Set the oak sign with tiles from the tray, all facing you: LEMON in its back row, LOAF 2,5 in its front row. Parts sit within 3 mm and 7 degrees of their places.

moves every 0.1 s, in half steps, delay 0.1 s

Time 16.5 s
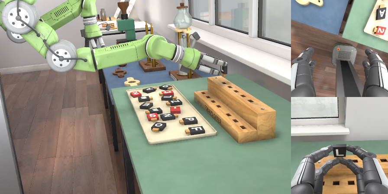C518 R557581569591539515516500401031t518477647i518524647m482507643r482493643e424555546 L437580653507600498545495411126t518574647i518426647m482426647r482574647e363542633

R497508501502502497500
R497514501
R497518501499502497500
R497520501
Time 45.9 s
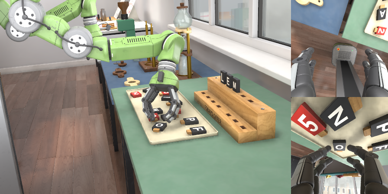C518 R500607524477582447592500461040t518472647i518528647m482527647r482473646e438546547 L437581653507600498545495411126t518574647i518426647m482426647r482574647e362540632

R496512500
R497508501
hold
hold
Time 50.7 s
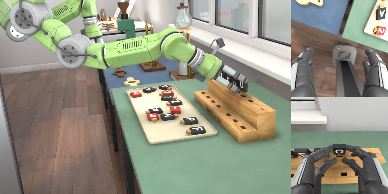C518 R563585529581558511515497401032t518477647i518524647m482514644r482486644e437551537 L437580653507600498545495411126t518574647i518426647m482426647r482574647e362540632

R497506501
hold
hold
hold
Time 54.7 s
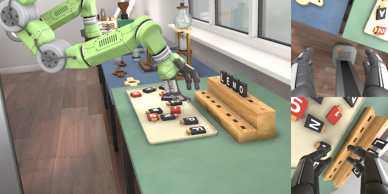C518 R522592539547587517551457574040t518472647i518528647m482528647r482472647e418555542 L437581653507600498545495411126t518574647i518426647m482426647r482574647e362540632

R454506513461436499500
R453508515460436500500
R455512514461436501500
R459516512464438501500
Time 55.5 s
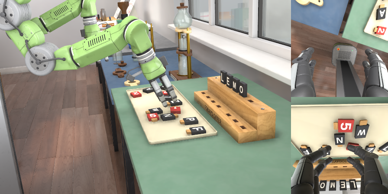C518 R507597543537593507481499598040t518472647i518528647m482528647r482472647e410556543 L437580653507600498545495411126t518574647i518426647m482426647r482574647e362540632

hold
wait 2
R497524501500498500500
R496548502
R494548501
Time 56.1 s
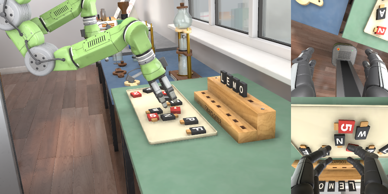C518 R507602543536593507480500598040t518472647i518528647m482528647r482472647e408557543 L437580653507600498545495411126t518574647i518426647m482426647r482574647e362540632

R497534501
R498524499
R497518501
R497512501
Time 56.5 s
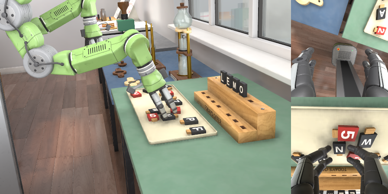C518 R507608543536593507480500598040t518472647i518528647m482528647r482472647e407558544 L437580653507600498545495411126t518574647i518426647m482426647r482574647e362540632

R498508499
R498504499
hold
Rt500503500i500496500m500497500r500503500
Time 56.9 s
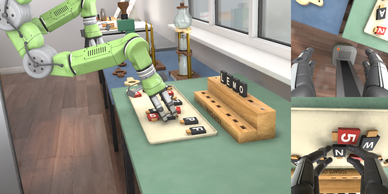C518 R507610543537593507480500598040t518472647i518528647m482528647r482472647e407558544 L437580653507600498545495411126t518574647i518426647m482426647r482574647e362540632

Rt500506500i500494500m500491500r500509500
Rm500495500r500507500
Rt500506500i500494500m500495500r500505500
Rt500502499i500497499
Rt500506498i500490497m500492498r500507498
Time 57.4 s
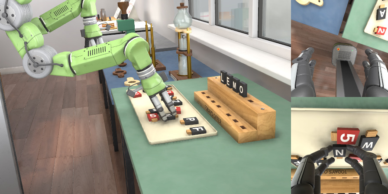C518 R507610543537593508480500598033t518476647i518525647m482522647r482479647e407558544 L437580653507600498545495411126t518574647i518426647m482426647r482574647e362540632

Rt500511496i500483494m500486495r500514495
Rt500515495i500479493m500483493r500517493
Ri500480493
R500490500t500513496i500482495m500495499r500505499
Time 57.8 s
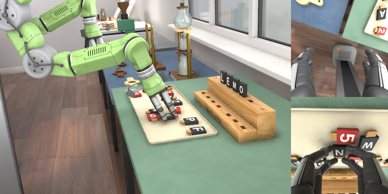C518 R507611543536593507480500598031t518477647i518524646m482510643r482490643e407558544 L437581653507600498545495411126t518574647i518426647m482426647r482574647e362540632

R500480500t500509498i500488497m500504503r500496503
R498462499t500507498i500490498m500506503r500494503
R497450501i500489497
R497464501
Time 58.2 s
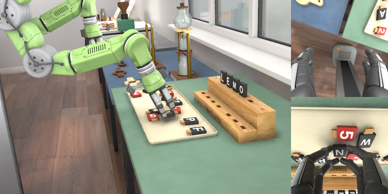C518 R507605543537593507480500598032t518477647i518524647m482510644r482490644e408557544 L437580653507600498545495411126t518574647i518426647m482426647r482574647e362540632

R500486500t500508498i500488497m500500499r500500499
Ri500489497m500500499r500499500
hold
Rm500501501r500499501
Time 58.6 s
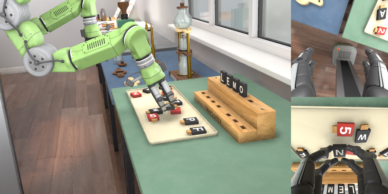C518 R507602543537593507480500598032t518477647i518524647m482511643r482488644e408557543 L437580653507600498545495411126t518574647i518426647m482426647r482574647e362540632

hold
hold
hold
R498500499
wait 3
R507490497511516498500
R517484492524534496500
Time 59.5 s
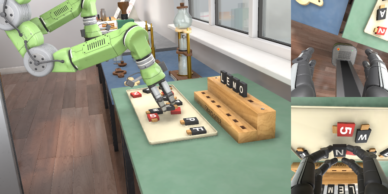C518 R507602543537593508482499598032t518477647i518524647m482513644r482487645e408557543 L437581653507600498545495411126t518574647i518426647m482426647r482574647e362540632

R530478483534550495500
R540474478544564495500t500509497i500487496m500498499r500503499
R547474475548568495500t500510496i500485495m500496498r500504498
R549476472550566496500t500511496i500483494m500494497r500506497
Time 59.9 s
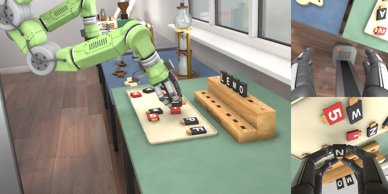C518 R516596539547587518528467590031t518477647i518524647m482511644r482489644e413556543 L437580653507600498545495411126t518574647i518426647m482426647r482574647e362540632

R550478473550566499500t500513496i500481494m500494497r500506497
R550478473552566500500t500514496i500480494m500494498r500506498
R553476472552564500500t500515495i500479493m500495498r500505498
R553478472552564500500m500496499
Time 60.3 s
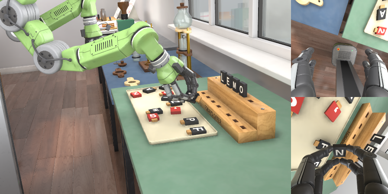C518 R529591533557578525563438547031t518478647i518524647m482507642r482494642e420555540 L437580653507600498545495411126t518574647i518426647m482426647r482574647e362540632

R550478473554562501500
R550478473557562500500
R552478474557560500500
R550478473558560502500
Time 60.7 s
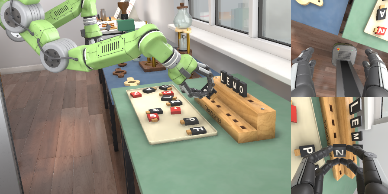C518 R541586527569568526572432485031t518478647i518524647m482506642r482494642e426553537 L437580653507600498545495411126t518574647i518426647m482426647r482574647e362540632

R549476475559558500500
R549476475560558498500
R549480475562556496500
R548482476563554495500
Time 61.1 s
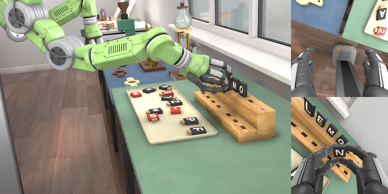C518 R552582522578558523557449435031t518478647i518524647m482506642r482494642e430552535 L437580653507600498545495411126t518574647i518426647m482426647r482574647e362540632

R548484476566550493500
R547490478565546491500
R539500484552536493500
R527506491536524492500
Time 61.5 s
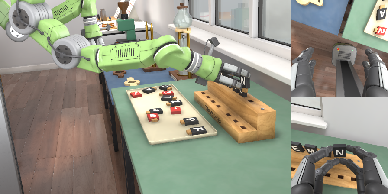C518 R563579516588544518525488404031t518478647i518524647m482506642r482494642e435550533 L437580653507600498545495411126t518574647i518426647m482426647r482574647e362540632

R512502496518512495500
R500500500506504499500
Rt500510497i500485496m500501501r500498501
Rt500507498i500490497m500506502r500494502
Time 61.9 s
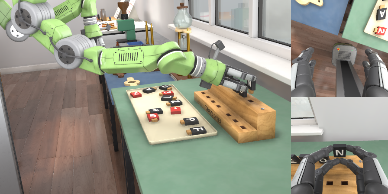C518 R566580515591539516517500401031t518477647i518524647m482507642r482493642e437550533 L437580653507600498545495411126t518574647i518426647m482426647r482574647e362540632

Ri500489497
hold
hold
R498496503
hold
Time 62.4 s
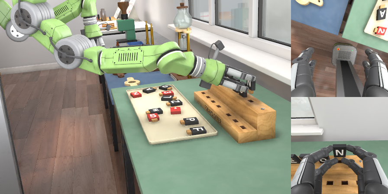C518 R566580515591539516517500401031t518477647i518524647m482512644r482488644e437551533 L437581653507600498545495411126t518574647i518426647m482426647r482574647e362540632

hold
hold
R497506501499502497500
R496514500500502496500
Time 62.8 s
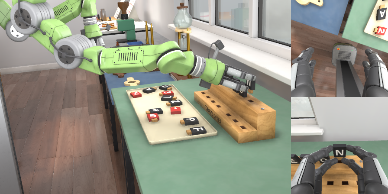C518 R566580516591539515517500401031t518477647i518524647m482512644r482488644e437550533 L437580653507600498545495411126t518574647i518426647m482426647r482574647e362540632

R496518500
R498518499
R500518500
R497516501
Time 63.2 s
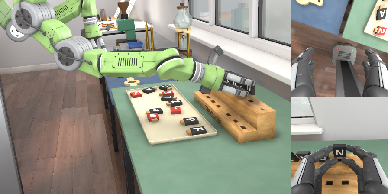C518 R566584516592537515516500401031t518477647i518524647m482512644r482488644e436552533 L437580653507600498545495411126t518574647i518426647m482426647r482574647e362540632

R497510501
R497508501
R497504501
hold
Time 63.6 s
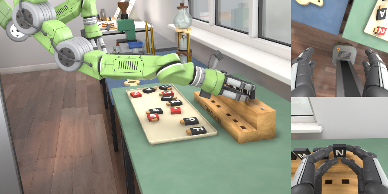C518 R566587516591538515516500401031t518477647i518524647m482512644r482488644e437552533 L437580653507600498545495411126t518574647i518426647m482426647r482574647e362540632

hold
R497502501
R497506501t500506498i500492498
Rt500502499i500497499
Rt500499500i500501500
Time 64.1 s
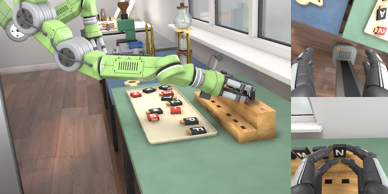C518 R566588515592537515516500401032t518477647i518525647m482512644r482488644e437553533 L437580653507600498545495411126t518574647i518426647m482426647r482574647e362540632

Rt500499500i500501500m500502500r500498500
Rt500498500i500502500m500503500r500497500
Rt500498500i500502500m500504500r500496500
Rt500496500i500504500m500504500r500496500
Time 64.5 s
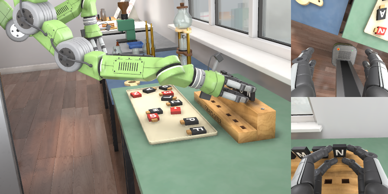C518 R566588515591538515516500401036t518475647i518527647m482514644r482486644e437553533 L437580653507600498545495411126t518574647i518426647m482426647r482574647e362540632

Rt500498500i500502500m500507501r500493501
Rt500500499i500499500m500508502r500492502
Rt500501500m500507502r500493502
Rr500495502
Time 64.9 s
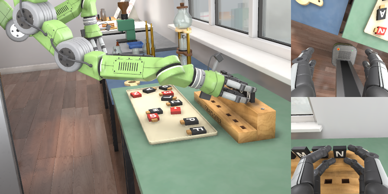C518 R566588515591538515516500401040t518473647i518528647m482521645r482479645e437553533 L437580653507600498545495411126t518574647i518426647m482426647r482574647e362540632

R491490499m500503501r500497501
R483480501496500500500m500503501r500497501
R478480512485494502500
R474486526470486507500t500504499i500496499m500498500r500502500
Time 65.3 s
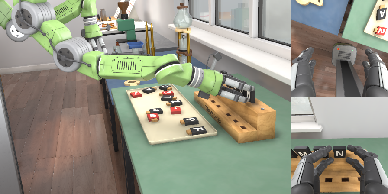C518 R564586516591538514517497401038t518473647i518527647m482525646r482475646e434553534 L437580653507600498545495411126t518574647i518426647m482426647r482574647e362540632

R466488542452478512500t500509500i500491500m500493500r500507500
R459490557438470515500t500502499i500497499m500498499r500502499
R457492567435464516500t500505499i500492498m500492498r500508498
R455494571438460515500t500503500i500497500m500497500r500503500
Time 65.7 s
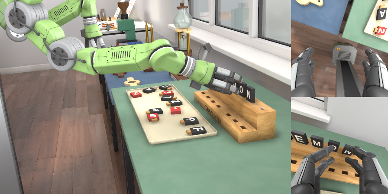C518 R556585526584552513536463414027t518479646i518521646m482521646r482479646e428552539 L437581653507600498545495411126t518574647i518426647m482426647r482574647e362540633

R453498574440456516500i500496501m500497501r500503501
R454502575441454515500t500503501i500497501m500498501r500502501
R453502577442452513500t500502499i500497499m500497499r500502499
R452504579443450511500t500507497i500490496m500490496r500510496
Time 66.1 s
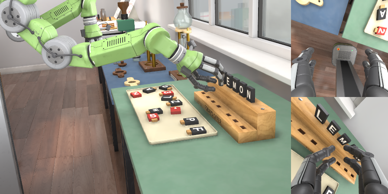C518 R546585542574567511564437455019t518483647i518517647m482518646r482482646e423551542 L437581653507600498545495411126t518574647i518426647m482426647r482574647e362540633

R450506579446448511500t500501500i500498500m500499500r500502500
R447510580446448511500t500505499i500493498m500494498r500507498
R448510581447450509500t500507498i500490496m500490497r500510497
R446512582447450509500t501500500i500500501m500500501r500500501
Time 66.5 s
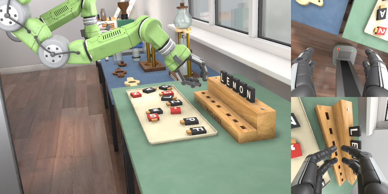C518 R536587557565575508575434504010t518486646i518512645m482513645r482487645e419551545 L437581653507600498545495411126t518574647i518426647m482426647r482574647e362540633

R444512581447448509500t500496502i500507503m500505503r500494503
R444514581448448507500i500509504
R447516580448450507500
R445520579447452509500
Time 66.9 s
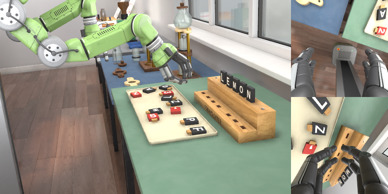C518 R524590575559580499566451557012t518486646i518513646m482513646r482486646e416551547 L437581653507600498545495411126t518574647i518426647m482426647r482574647e362540633

R447522575448452512500
R452522571450452511500
R464520553459462509500
R477516533472474506500
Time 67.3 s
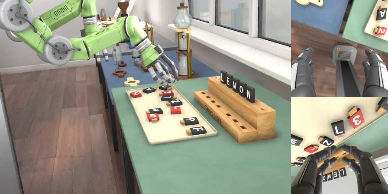C518 R512595593556582486537490592014t518485647i518515647m482515647r482485647e418551553 L437581653507600498545495411126t518574647i518426647m482426647r482574647e362540632

R489508514488486504500
R496502502496496502500
hold
hold
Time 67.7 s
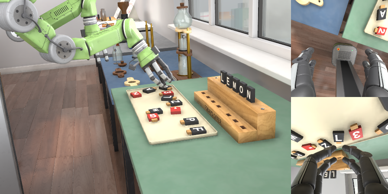C518 R510597596555582483529500596014t518485647i518515647m482515647r482485647e419551554 L437581653507600498545495411126t518574647i518426647m482426647r482574647e362540632

hold
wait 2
R499500497
hold
hold
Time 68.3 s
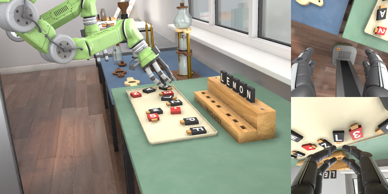C518 R510597595555582483530500596014t518485647i518515647m482515647r482485647e419551554 L437581653507600498545495411126t518574647i518426647m482426647r482574647e362540632

hold
R503504495
R509514494
R505526496
R501536498
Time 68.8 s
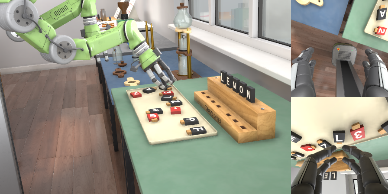C518 R511600595555582483530500595014t518485647i518515647m482515647r482485647e419551554 L437581653507600498545495411126t518574647i518426647m482426647r482574647e362540632

R499534497
R498524499
R498516499
R497510498
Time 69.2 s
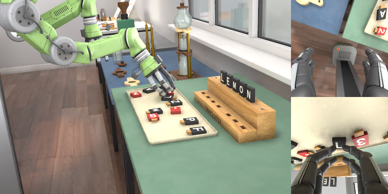C518 R511606595555582483530500595014t518485647i518515647m482515647r482485647e420552554 L437581653507600498545495411126t518574647i518426647m482426647r482574647e362540632

R492506495
R486504489i500501500
R484504485
R485504486
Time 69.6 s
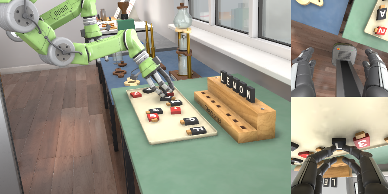C518 R510607593555582483530500596014t518485647i518515646m482515647r482485647e418553552 L437581653507600498545495411126t518574647i518426647m482426647r482574647e362540632

R490504489t501499500
R494502494
R498494496
R497484498t500496501i500503501m500503500r500497500
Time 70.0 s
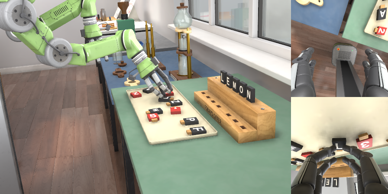C518 R508607592555582483530500596015t519485646i518515646m482515647r482485647e417553551 L437581653507600498545495411126t518574647i518426647m482426647r482574647e362540632

R492474502t500491500i500508500m500509500r500492500
R483472504t500488500i500512500m500513500r500488500
R486480503
hold
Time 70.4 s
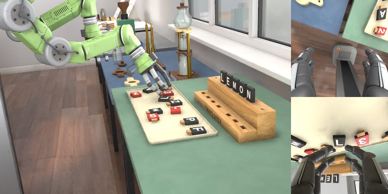C518 R506602593555582483529500596036t519474647i518525647m482526647r482475647e415552551 L437581653507600498545495411126t518574647i518426647m482426647r482574647e362540632

hold
hold
hold
R500508500
